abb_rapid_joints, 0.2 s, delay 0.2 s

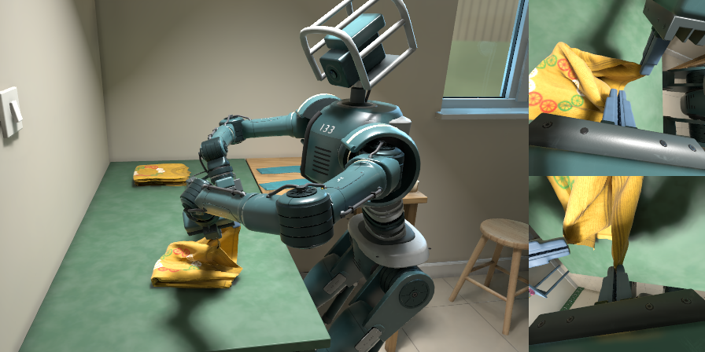R joints 77 33 -84 113 100 -71 75, 338 -1 105, -25 43 -87, -3 -90 -43, 3. L joints 89 49 -101 108 123 -55 -43, 393 74 114, -20 -64 -74, -97 4 23, 2. Torso joints 316. Base. Camera 436 1079 616, -15 -93 -33, -99 15 3
T_ROB_R: MoveAbsJ [77.2,32.9,-83.9,112.9,100.0,-71.2,74.7], vmax, fine, tool0;
T_ROB_R: g_MoveTo 2.5;
T_ROB_L: MoveAbsJ [89.2,49.1,-100.6,108.1,123.4,-54.8,-43.4], vmax, fine, tool0;
T_ROB_L: g_MoveTo 1.9;
Set_torso [315.8];
Set_base [0.0,0.0,0.0];

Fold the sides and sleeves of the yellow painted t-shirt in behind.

T_ROB_R: MoveAbsJ [77.9,36.5,-85.8,114.6,99.2,-71.9,73.2], vmax, fine, tool0;
T_ROB_R: g_MoveTo 3.2;
T_ROB_L: MoveAbsJ [89.1,49.1,-100.6,108.0,123.4,-54.8,-43.5], vmax, fine, tool0;
T_ROB_L: g_MoveTo 2.9;
Set_torso [316.8];
Set_base [-0.2,0.1,0.0];
